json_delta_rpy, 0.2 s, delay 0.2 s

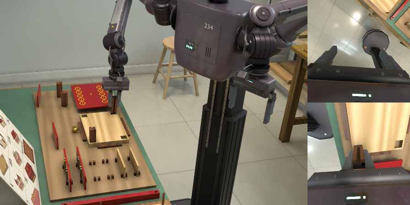R 199 -376 78, 12 3 -99, 85 -51 8, 23. L 361 363 425, 0 0 -100, 0 -100 0, 110. Base. Camera 1466 938 1103, -67 -57 -48, -67 74 6

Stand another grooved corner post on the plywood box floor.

{"right": {"position": {"x": -1.2, "y": -0.4, "z": -2.2}, "grip": 0.00}}
